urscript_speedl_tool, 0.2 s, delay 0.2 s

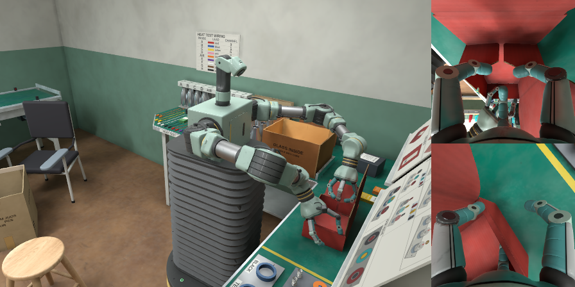R 416 744 841, 48 77 -42, -82 57 10, 80, tips 0 -45 147, 43 25 146, -43 26 147. L 530 731 1038, -24 90 -36, 97 22 -11, 40, tips 0 27 133, 28 -12 134, -23 -13 132. Base. Camera 801, 1 41 91, 100 -1 0

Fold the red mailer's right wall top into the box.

speedl(in_tool([-0.011, 0.034, 0.020, -0.21, -0.03, -0.11]), a=5) # right
rq_move(112) # right
set_thumb([0.000, -0.013, 0.004]) # right
set_index([0.000, 0.000, 0.000]) # right
set_middle([-0.005, 0.002, 0.000]) # right
speedl(in_tool([0.023, -0.005, 0.031, 0.00, 0.00, 0.00]), a=5) # left
rq_move(176) # left
set_thumb([0.000, 0.000, 0.000]) # left
set_index([-0.003, 0.002, -0.005]) # left
set_middle([0.000, 0.000, 0.000]) # left
set_base([0.000, 0.000, 0.00])
